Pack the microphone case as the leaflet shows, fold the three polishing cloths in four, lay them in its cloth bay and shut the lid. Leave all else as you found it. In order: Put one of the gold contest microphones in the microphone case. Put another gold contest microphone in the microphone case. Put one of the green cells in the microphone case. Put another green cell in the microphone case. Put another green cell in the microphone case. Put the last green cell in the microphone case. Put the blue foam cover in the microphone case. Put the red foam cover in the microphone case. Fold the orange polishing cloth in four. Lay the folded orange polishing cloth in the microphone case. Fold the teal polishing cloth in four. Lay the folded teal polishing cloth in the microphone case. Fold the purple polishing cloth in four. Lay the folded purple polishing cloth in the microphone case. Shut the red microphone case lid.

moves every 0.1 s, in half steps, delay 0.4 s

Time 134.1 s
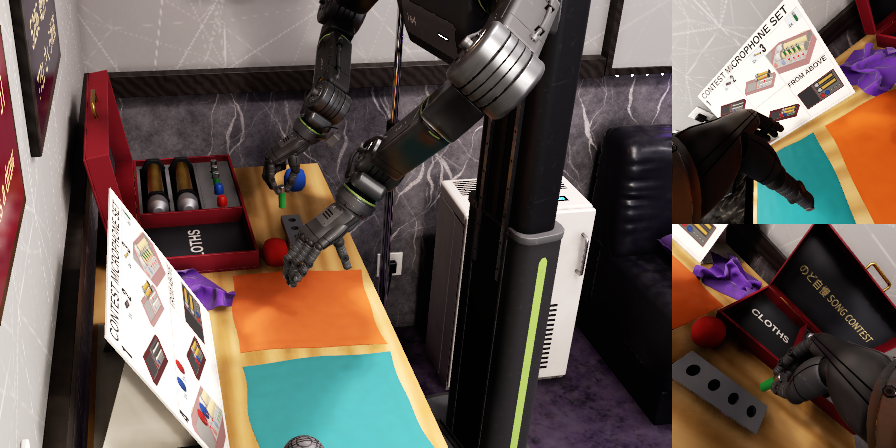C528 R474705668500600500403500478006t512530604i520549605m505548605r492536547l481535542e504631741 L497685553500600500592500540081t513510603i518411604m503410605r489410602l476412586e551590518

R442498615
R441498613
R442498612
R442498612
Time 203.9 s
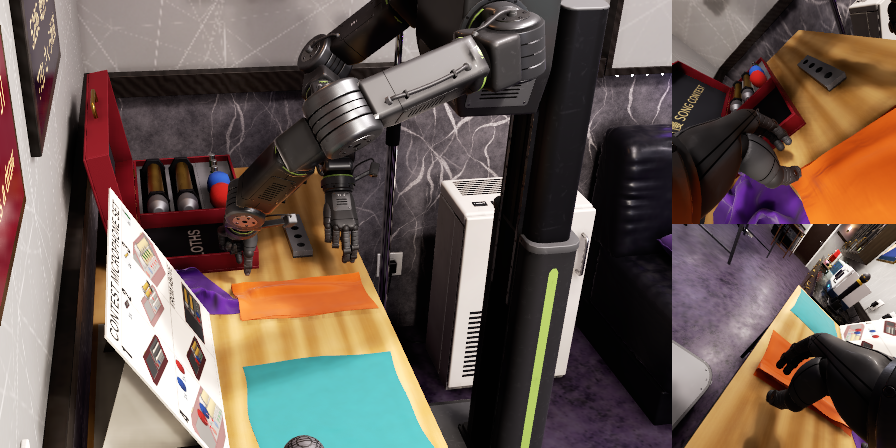C528 R509717623500600500515500401030t512518605i520561605m506561605r492534555l482533550e496653717 L462717609500600500529500404030t513482604i520440606m505439605r492466555l482467550e505620551

R482490496498536494500 L528484460502464496500
R482488496498538494500t500498500 L531484458504462495500t500502500i500498500m500498500
R480488497498538494500t500498500i500501500m500501500 L531484458504462495500t500502500
R480488497501538494500i500502500m500502500 L530484459504462495500t500503500i500498500m500498500
R479488495500540493500t500498500 L528486460503462493500t500502500
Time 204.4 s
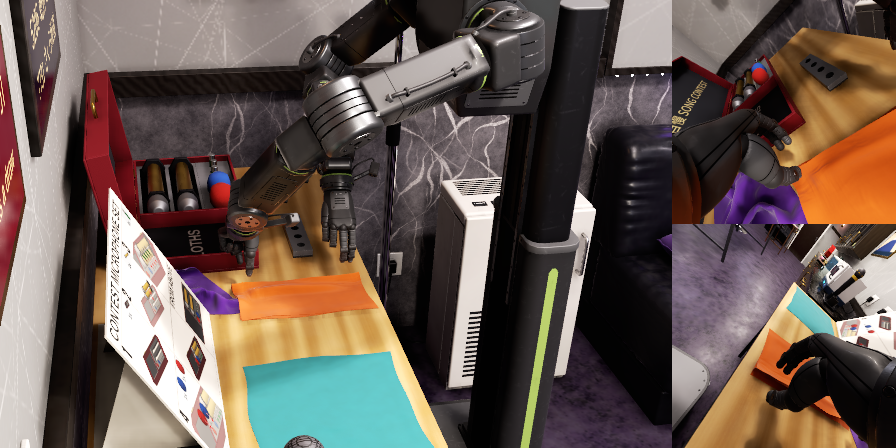C528 R508716623502600500508499400032t512517605i520562606m506561605r492534555l482533550e497654717 L463716607501600501535500406031t512482604i520439606m505438605r492466555l482467550e506618549

R481488494498540494500m500502500 L530486459503460493500t500502500i500498500m500498500
R482488496498538494500t500498500i500502500e517514500 L530484459503462493500
R480488497499538496500m500502500 L529486462504462495500t500502500i500498500
R480494492498538497500 L532494472505462497500i500499500e528498470
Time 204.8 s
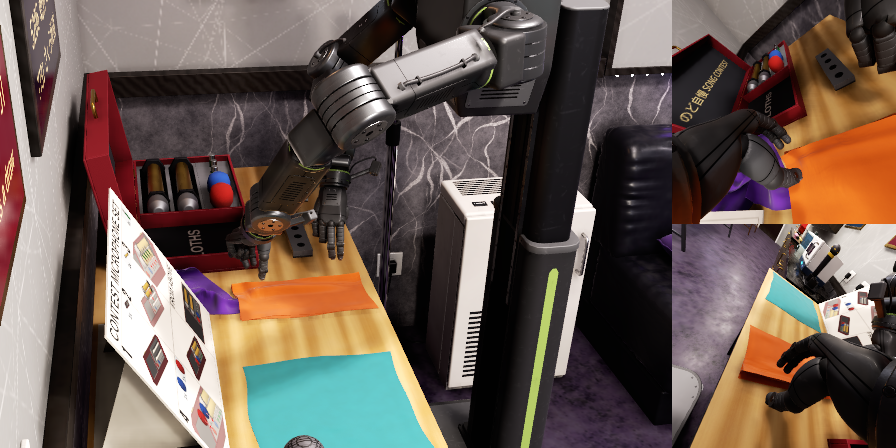C528 R505714622505600498488499401035t512516605i520563606m506563606r492534555l482533550e502657719 L467714600503600503553501415035t512484604i520437606m505437605r492466555l482467550e509612543

R479502488495538496500 L536502484506462498500m500499500e533510467
R478508486495538496500 L539508492506462498500e536524467
R480508485493538497500t501499500i500501500 L538510495506462498500i500499500e538532468
R478508486494538499500 L538512498504462499500e542542470
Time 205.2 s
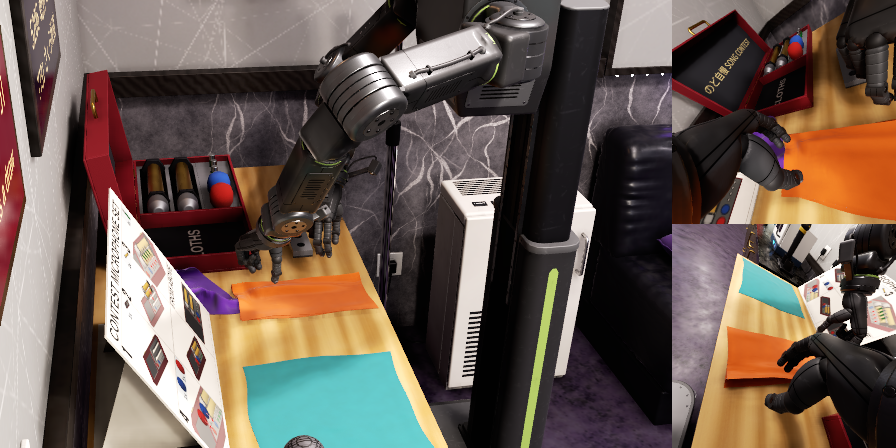C528 R501712621509600496462500407039t512514605i520565606m506565606r492534555l482533550e505660719 L473711592506600507574500432039t512487604i520435606m505434605r492466555l482467550e512607538

R480508485494538499500t500499500m500501500 L538512498506462501500e548544468
R478510486494538499500t500499500 L538512498506464501500e552550470
R478508483494538499500 L538510498506464501500t500501500i500499500m500499500e556552472
R478510483494538499500 L538510498507462500500e559552475
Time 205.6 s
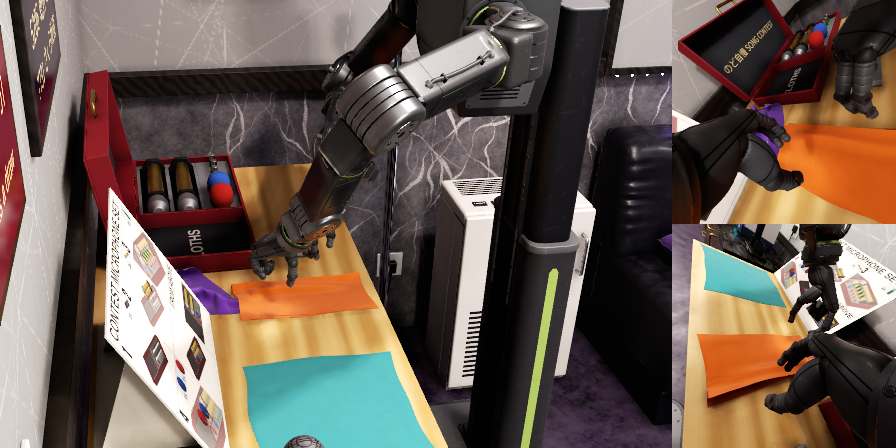C528 R497713618510599491442498419041t512513605i520566605m506566606r492534555l482533550e510665717 L479712589505599512587501452041t512488604i520434606m505434605r492466555l482467550e519610532

R478508483493538497500t500499500i500501500 L539510497507462500500e559552480
R478508486493538497500 L539512497506462501500e558554485
R481508487496536498500 L536510499506464501500e553548489
R487504492497524500500 L524506500503476500500e535532494
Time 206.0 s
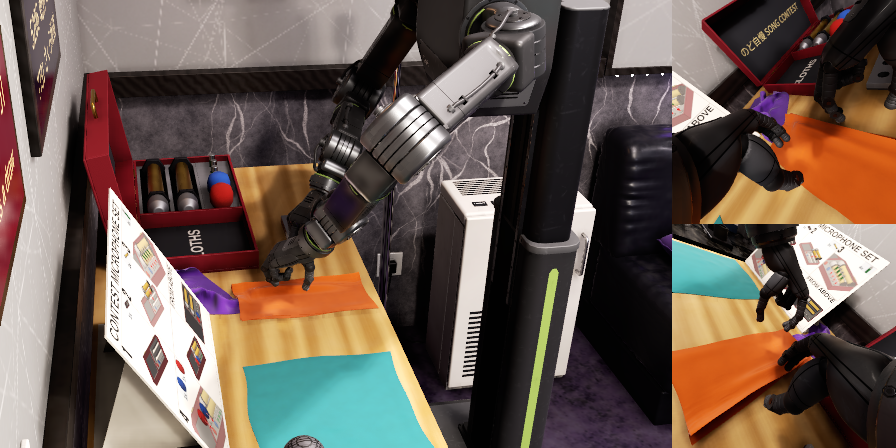C528 R492715615508599485425497435042t513512605i520567605m506567606r492534555l482533550e515669713 L485714589502599516596503473042t512488604i520433606m505433605r492466555l482467550e527619526

R495502496 L513502501503488500500
R498500501498504501500 L504500499500496500500
L501500502
hold
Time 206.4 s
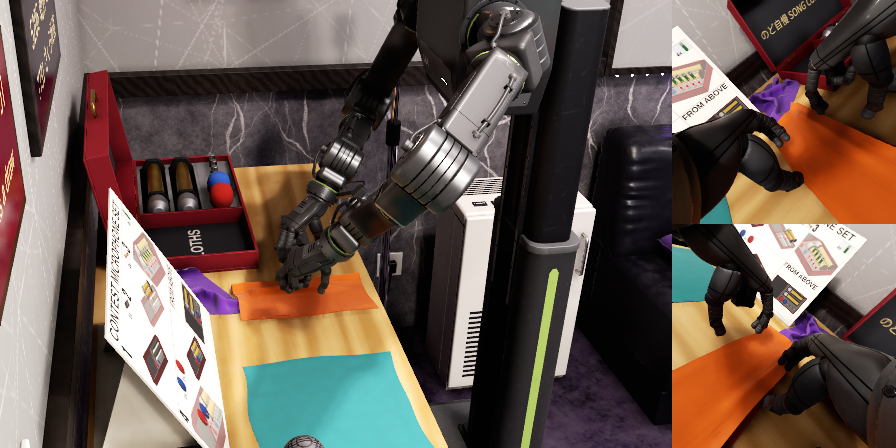C528 R488716612506598480412496454043t513511605i520567605m506567606r492534555l482533550e520673707 L491716588498598520600503496043t512488604i520433606m505433605r492466555l482467550e537628523

R501500502 L502502503
R499512498497500500500 L502514506503500500500
R495526496494500499500 L500526510506500501500
R494536495493500497500 L498534511508500501500
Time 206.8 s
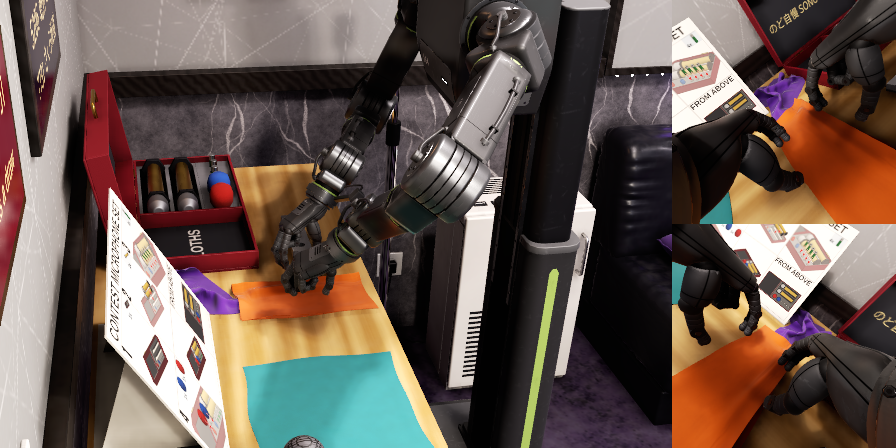C528 R487717612505598479409496459044t513511605i520567605m506567606r492534555l482533550e521674706 L493716588497598521600503501043t512488604i520433606m505433605r492466555l482467550e540629523

R494536495493500497500 L499536513508500501500
R496530498493500497500 L500530510
R498524501 L501522504
R501518502 L501516502
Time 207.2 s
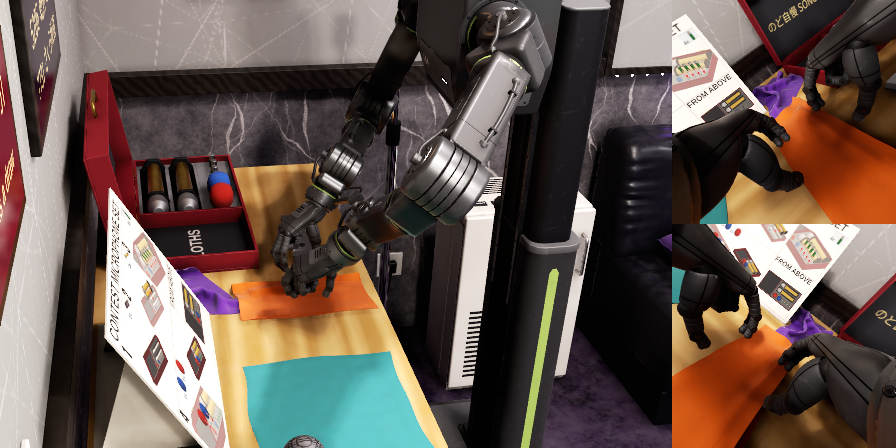C528 R487719611505597478409496459044t513511605i520567605m506567606r492534555l482533550e522674705 L493719589497598522600503501043t512488604i520433606m505433605r492466555l482467550e540631524

R501514502 L501514502
R501510502 L501510502
hold
hold
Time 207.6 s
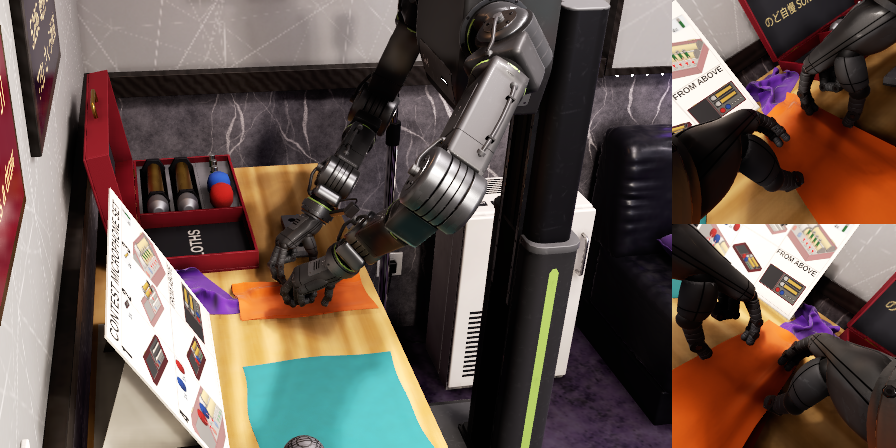C528 R486725610507596474409496459044t513511605i520567605m506567606r492534555l482533550e523675705 L492724590496597525600503501043t512488604i520433606m505433605r492466555l482467550e540635525

Lt501501500
hold
hold
Rm499501500 L501502502
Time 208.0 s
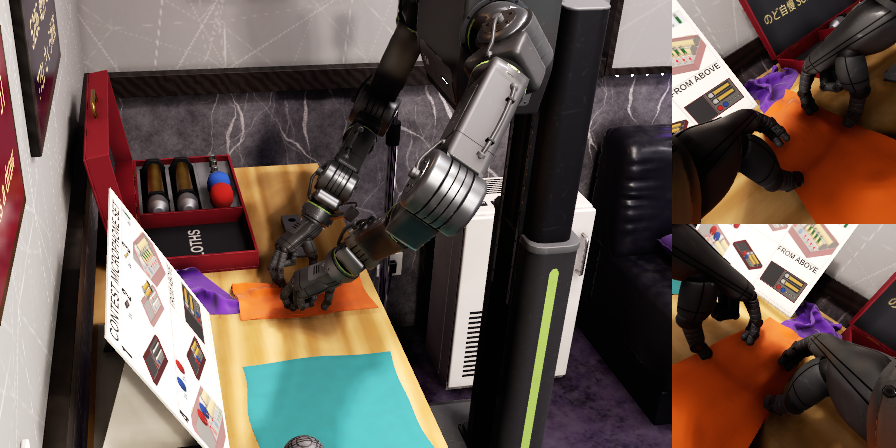C528 R486726610507596474409495459044t513511605i520567605m506567606r492534555l482533550e523675704 L492726590496597526600503501043t512488604i520433606m505433605r492466555l482467550e540637526

Rt500503500i500497500m499497500 Lt500498500i500503500m500502500
Rt500505500i500495500m500495500 Lt500495500i500505500m500505500
Ri500495500 Li500505500
Rt500505500i500495500m500495500 Li500506500m500505500
Rt499505500i500494500m500495500 L501502502t500496500i500506500m500505500
Ri500494500m500495500 Lt500496500i500506500
Rt499505500i500494500m500495500 Li500506500m499505500
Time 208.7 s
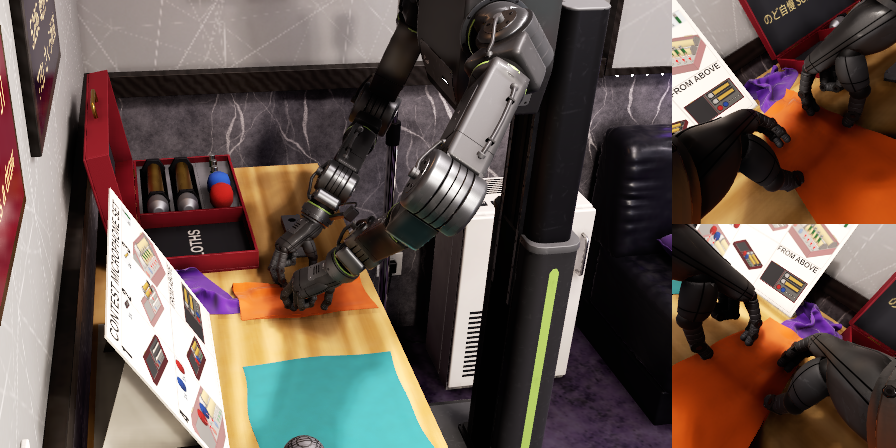C528 R486726610507596474409495459039t513513605i520564606m505565605r492534555l482533550e523675704 L492726590496597526600503501039t513487604i520436606m506435605r492466555l482467550e540637526

Rt499505500i500494500m500495500 Lt499496500i500506500m499504500
Rt499505500i500494500m499495500 Lt499496500i500506500m499504500
Rt499506500i500494500m499494500 Lt499495500i500506500m500504500
Rt499506500i500494500m499494500 Lt500495500i500506500m500504501
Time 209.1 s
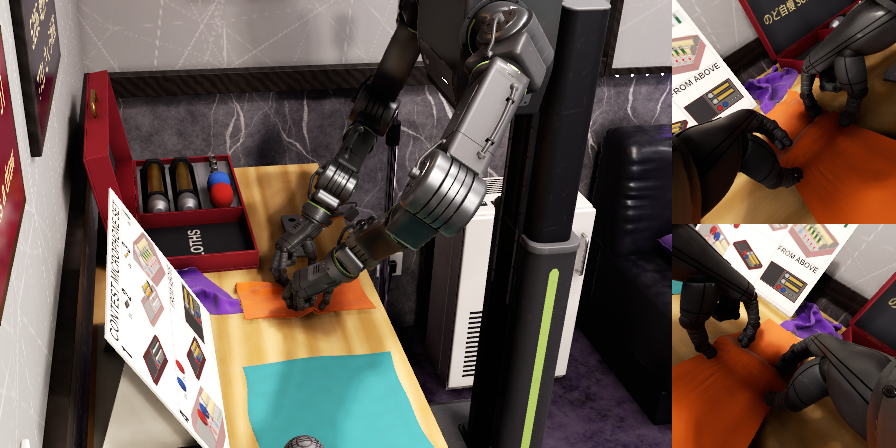C528 R486726610507596474409495459030t513516605i520557606m506560605r492534555l482533550e523675704 L492726590496597526600503501030t513484604i520443606m506439605r492466555l482467550e540637526

Rt499506500i500494500m500494500 Lt500495500i500507500m500504501
Rt499507500i500494500m500494500 Lt500495500i500507499m500505500
Rt499507499i500493499m500499499 Lt499495500i500508499m500505500
Rt499507499i500493498 Lt499494500i500507498m500505500
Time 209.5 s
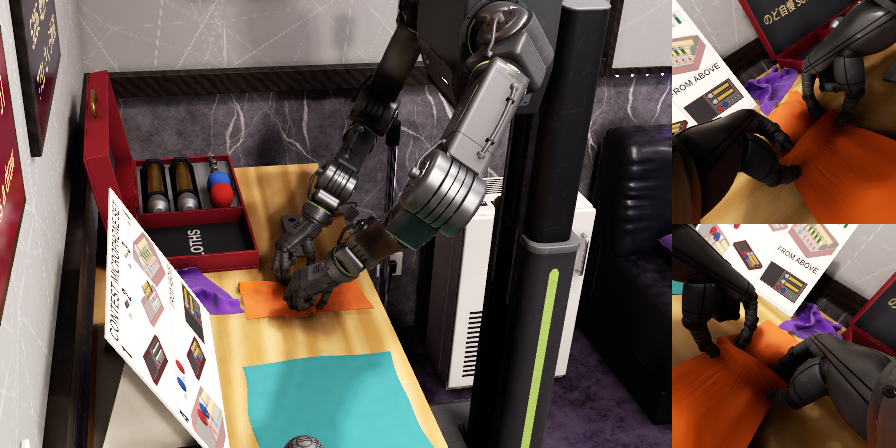C528 R486726610507596474409495459020t513521605i520550606m505556606r492534555l482533550e523675704 L492726590496597526600504501021t513480605i520450606m505443605r492466555l482467550e540637526

Rt499507499i500494498 Lt499494499m499505500
Lt500493499m499505500
Rt500508497i498497499m499497499 Lt500493499m500505500
Rt501519493i496492497m499491497r500500498l500500498 Li498504499m500503500
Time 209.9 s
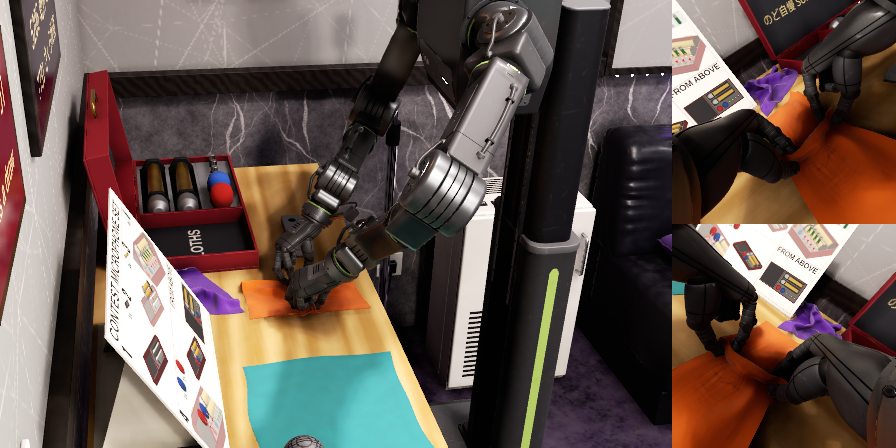C528 R486726610507596474409495459009t514527605i521543606m506553605r492534555l482533550e523675704 L492726590496597526600504501010t513475605i521457606m506448605r492466555l482467550e540637526

Rt502528487i494487494m499486495 Lt500492498m500503499
Rt503529486i494485493m499487495r500500497l501500498 Lt501480493i496510496m499509496r500500498l500499498
Rl501501498 Lt503470486i494515493m498514493l501500498
Rt503529485i493484492m500489494r500500498 Lt503469484i494516492m498515492r500500497l501500498
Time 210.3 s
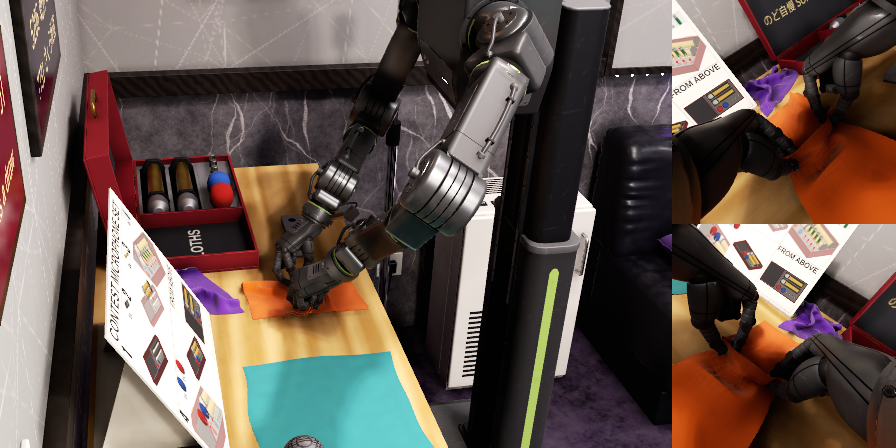C528 R486726610507596474409495459006t514529605i522542605m505553605r492534555l482533550e523675704 L492726590496597526600504501006t513473605i522458605m506451606r492466555l482467550e540637526

R500504503r500500498l500500498 Lt503469485l501500498
Rm500489495r500500498l500500498 L503504498500500500500i494516492r500500498
Rr500500498 Li495517492r500500498l500500498
Rr500500498l500500498 Lr500500498l500500498
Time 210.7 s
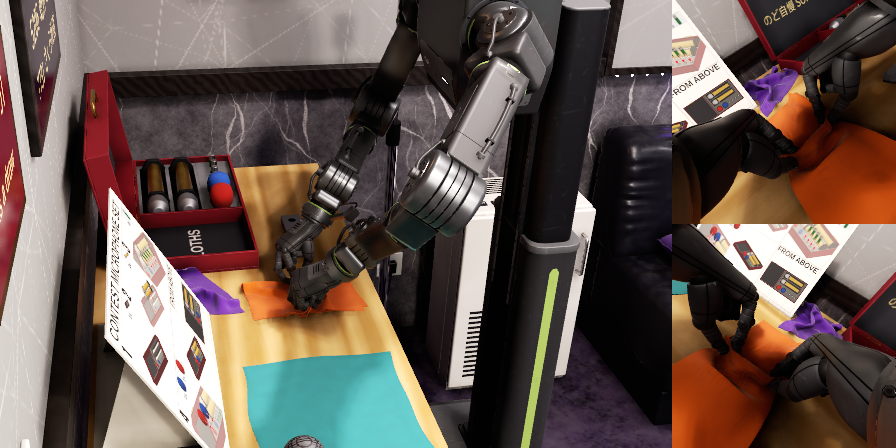C528 R486726610507596474409495459001t514532604i522542606m504548604r492534552l483534547e523675704 L492726591496597526600504501002t514470605i521458606m503454605r492466554l482467548e540637526

Rr500501498l500501498 Lr500500498
Lm496514493r500500498l500500498
Lr500500498l500499498
Rr500501499
Lr499499499
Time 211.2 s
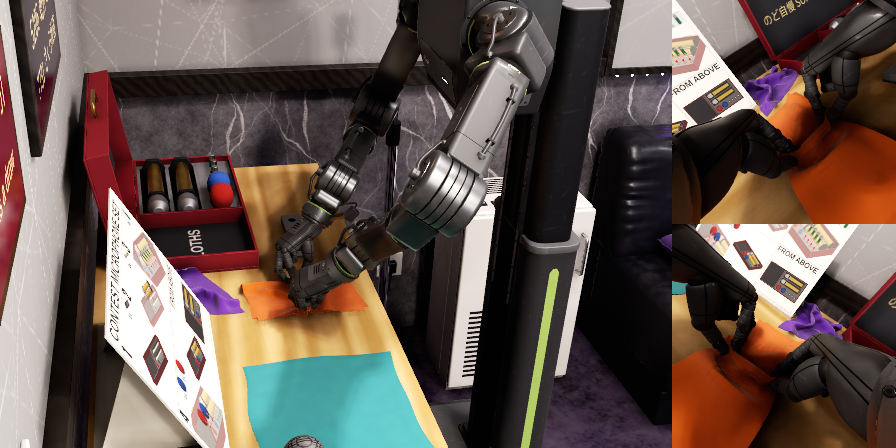C528 R486726610507596474409495459000t513532604i521543606m506547603r492534549l482534544e523675704 L492726590496596526600504501001t514470605i521458606m508454605r492466550l483467545e540637526

L502502499l500499499
R501498502r499501499 L502496499
R501492502 L502490499r500499499
R500486503i494483492 L502486499t503469485
R500480503 L502480499r500499499e495484493
R498466504 L500466500e493474490
R496450505 L497450502i494517491
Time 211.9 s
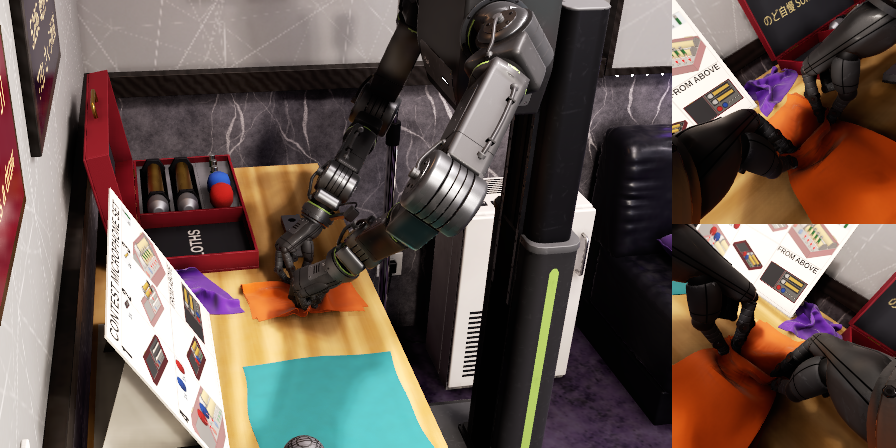C528 R486726610507596474409495459000t513532604i521543606m506547604r492536547l482535543e523675704 L492726590496596526600504501001t514470605i521458606m507454605r491465548l482465543e540637526

R493440507e475486510 L495440503r500499500
R493436507 L493436505m497514492
R492434506 L493434505i493518491
R492434506t504529485 L492434503
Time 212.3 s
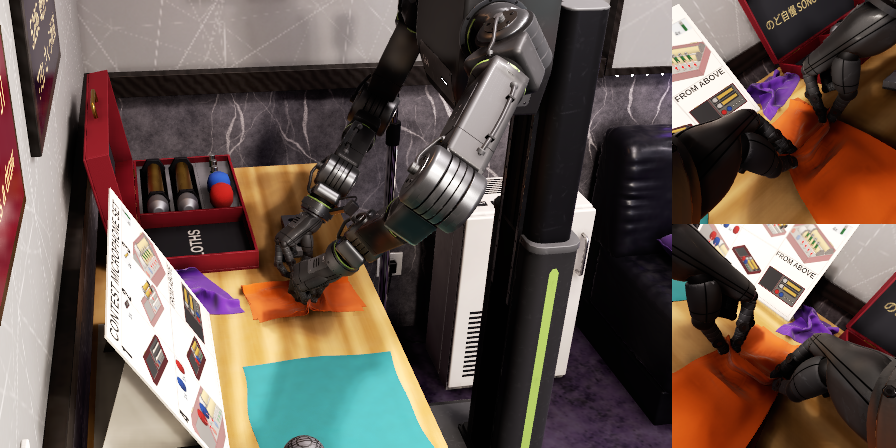C528 R486722610507596474409495459000t512533604i521541605m506546603r491536547l482535543e523675705 L492722590496597526600504501001t514469605i521458606m507455605r492464547l482465542e540634525

R492434506 L492434503
R493436505m498490495 L492434503
R495436506 L493436505e497460490
R495440506 L493440505e496460491
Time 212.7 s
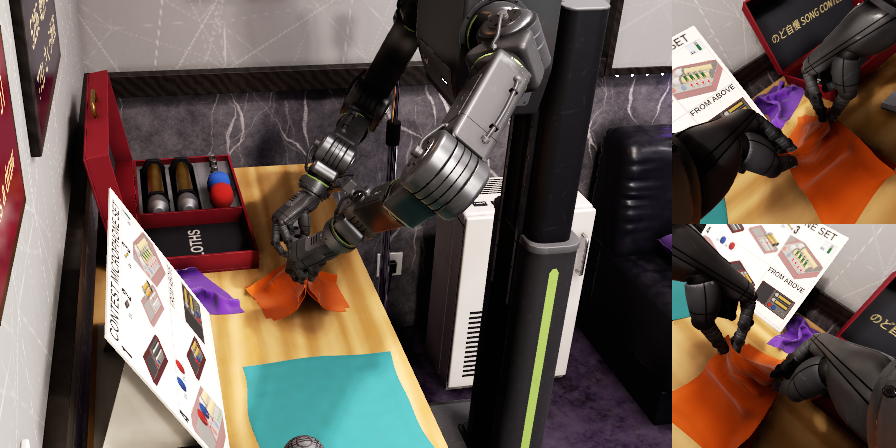C528 R484712611507596474409495459000t512533604i521541605m506546603r491536547l482535543e519673706 L491712591496597526600504501001t514469605i521457606m506454605r492464547l482465542e540628522

R495456506 L497458502
R498478504 L498478501
L501492502
hold
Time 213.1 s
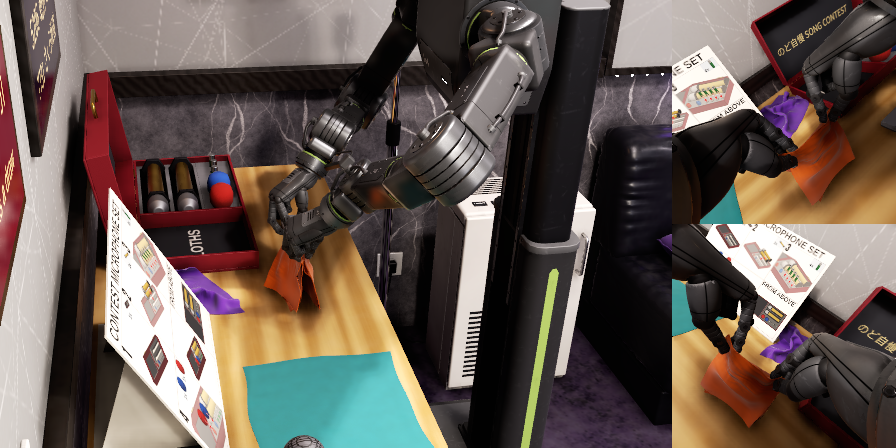C528 R483699611507596474409495459000t511533604i521541605m504546603r491536547l482535543e516671706 L489699591496597526600504501001t514469605i522457606m506454605r492464547l482465542e540622520

hold
hold
hold
hold
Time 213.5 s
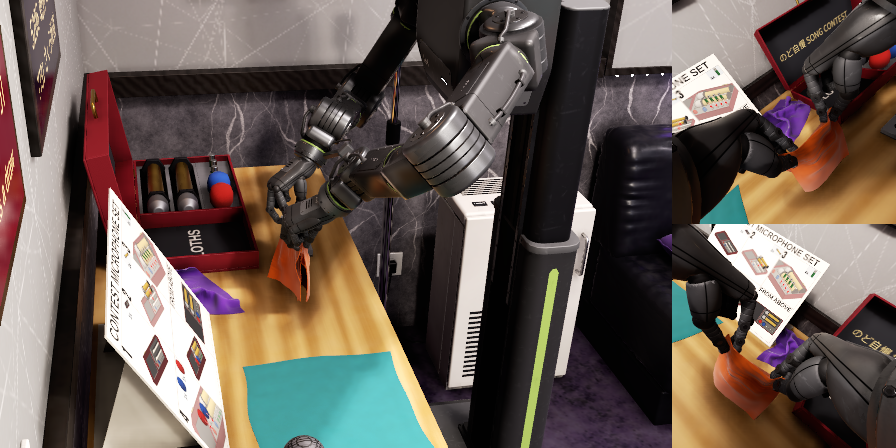C528 R482695612507596474409495459000t511533604i521541605m504546603r491536547l482535543e514670706 L488695592496597526600504501001t514469605i522457606m506454605r492464547l482465542e540618519

hold
hold
hold
hold
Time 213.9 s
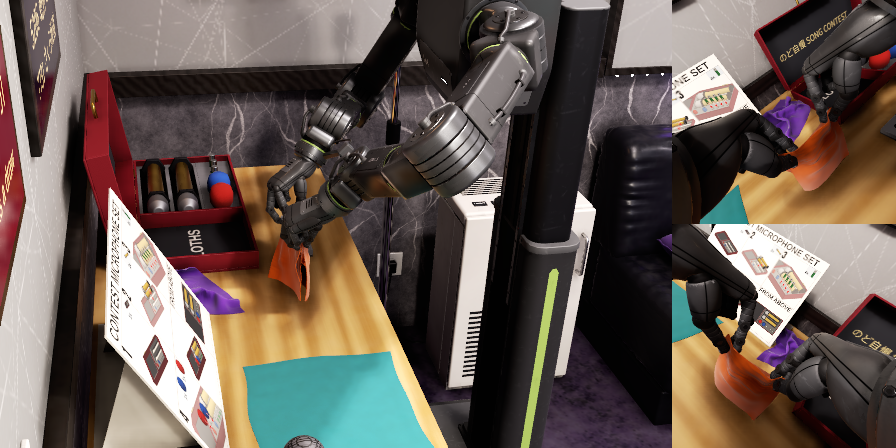C528 R482695612507596474409495459000t511533604i521541605m504546603r491536547l482535543e514670706 L488695592496597526600504501001t514469605i522457606m506454605r492464547l482465542e540618519

hold
hold
hold
hold
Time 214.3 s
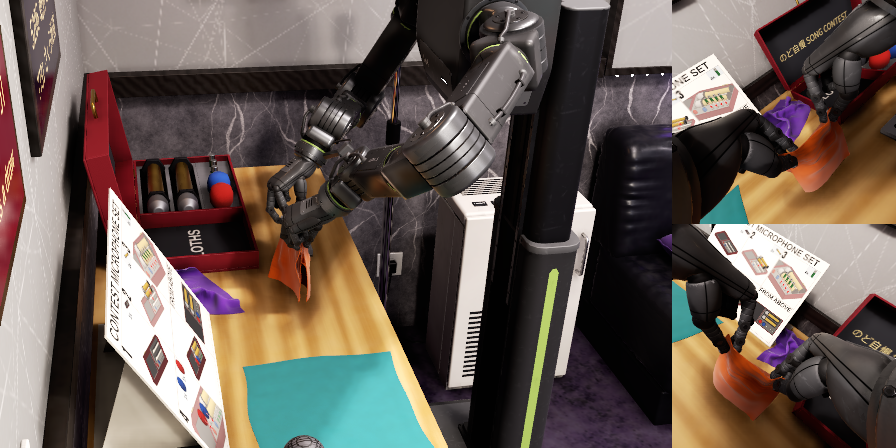C528 R482695612507596474409495459000t511533604i521541605m504546603r491536547l482535543e514670706 L488695592496597526600504501001t514469605i522457606m506454605r492464547l482465542e540618519

R482492530 L483492527
R463484556e481476553 L465486554
R450480578e477466571 L451480576
R446480586 L447478584
R446478586 L446476583e416500558
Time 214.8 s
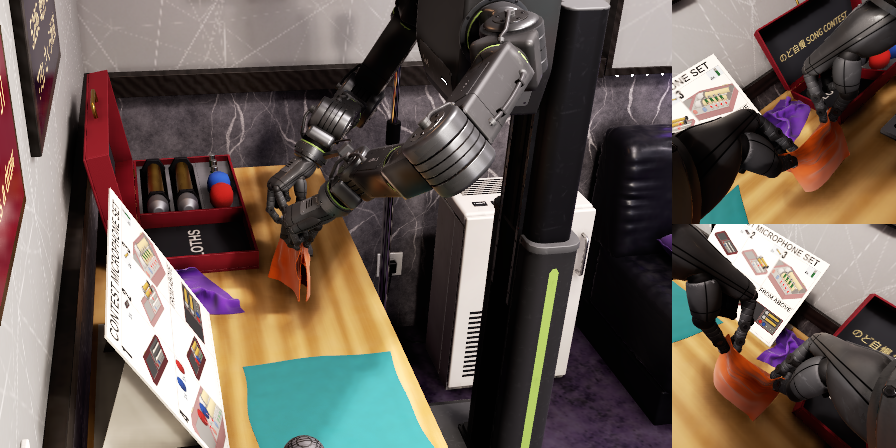C528 R482695612507596474409495459000t511533604i521541605m504546603r491536547l482535543e514670706 L488695592496597526600504501001t514469605i522457606m506454605r492464547l482465542e540618519

R448478582 L449478580e421498561
R450484578 L450484575e428500564
R451494572 L452492571e438506561
R451500569 L453498568e444508562
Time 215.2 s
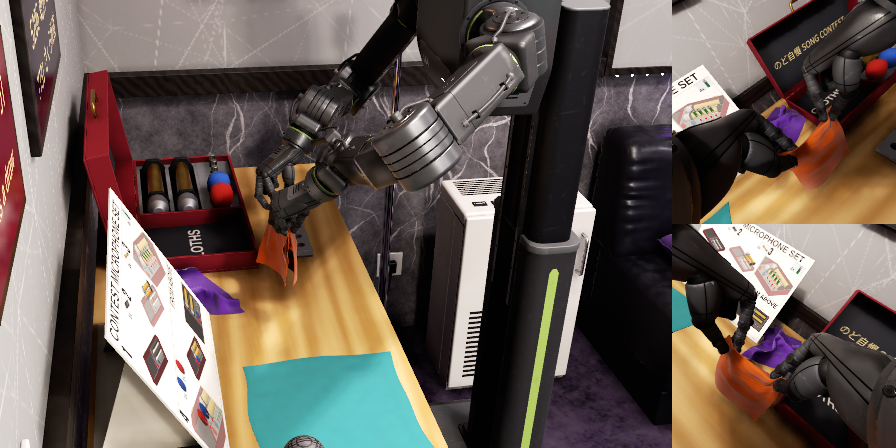C528 R475693622507596474409495459000t511533604i521541605m504546603r491536547l482535543e511666716 L481692602496597526600503501001t514469605i522457606m506454605r492464547l482465542e528619526

R451502569 L452502566
R451502569 L452502566
R452502566 L453500565
R452502566 L454500567e460506565
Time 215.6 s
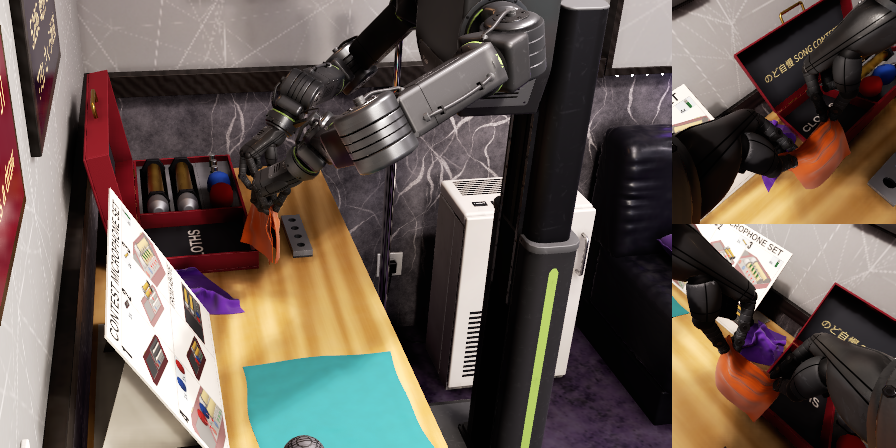C528 R466690636507596474409495459000t511533604i521541605m504546603r491536547l482535543e510659728 L473690616496597526600503501001t514469605i522457606m506454605r492464547l482465542e515619537

R454502563 L456502563e463504566
R463512551 L466514549
R474526533501500502500 L478526531
R485534520 L486534518
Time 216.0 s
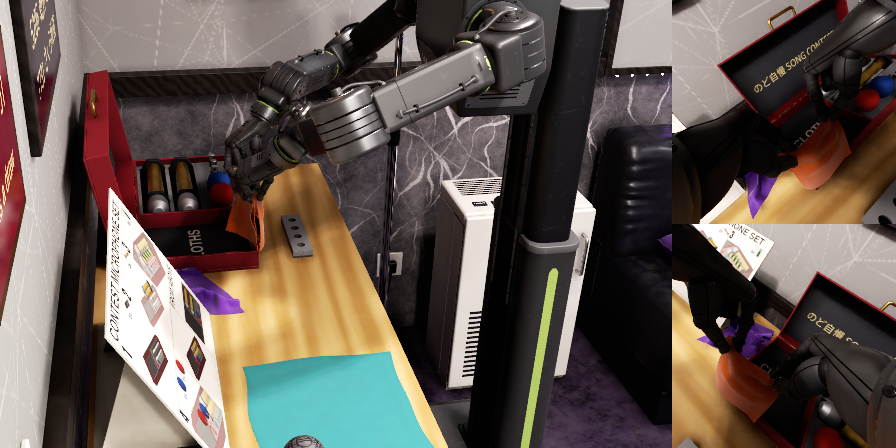C528 R458690648507596474409495459000t511533604i521541605m504546603r491536547l482535543e510652737 L464690628496597526600503501001t514469605i522457606m506454605r492464547l482465542e507621548

R488538514 L488536511
R480532507 L482532506
R474528501 L476528497
R469524495 L470524492
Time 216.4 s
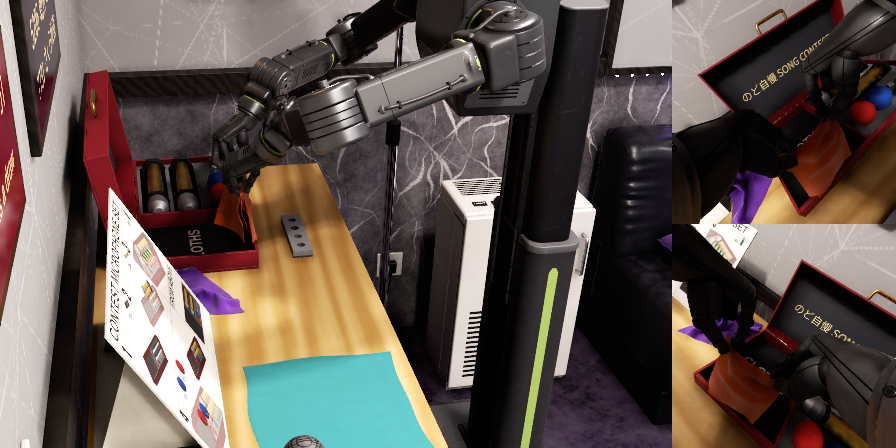C528 R451692657507596474409495459000t511533604i521541605m504546603r491536547l482535543e511648741 L457692637497597526600503501001t514469605i522457606m506454605r492464547l482465542e502623558

R468522493 L469522490
R469522490 L470522489e496504515
R469522490 L470522489
R467528492 L467528489
